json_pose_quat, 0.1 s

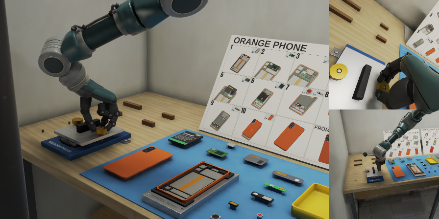R 377 -377 55, 0 1 -100, 3 -100 -1, 17, tips 16 33 123, 24 61 125, 6 68 126, -10 43 56, -22 41 51. Base. Camera -471 23 409, 77 -55 -31, -58 -81 1
{"arm": {"position": [0.377, -0.377, 0.055], "rotation": [0.003, -1.000, -0.013, -0.001], "gripper": 0.017, "thumb": [0.016, 0.033, 0.123], "index": [0.024, 0.061, 0.125], "middle": [0.006, 0.068, 0.126], "ring": [-0.010, 0.043, 0.056], "little": [-0.022, 0.041, 0.051]}, "base": [0.000, 0.000, 0.000]}

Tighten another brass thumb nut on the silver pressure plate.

{"arm": {"position": [0.375, -0.377, 0.055], "rotation": [0.003, -1.000, -0.013, 0.000], "gripper": 0.001, "thumb": [0.020, 0.060, 0.112], "index": [0.022, 0.049, 0.120], "middle": [0.006, 0.047, 0.117], "little": [-0.021, 0.041, 0.051]}}
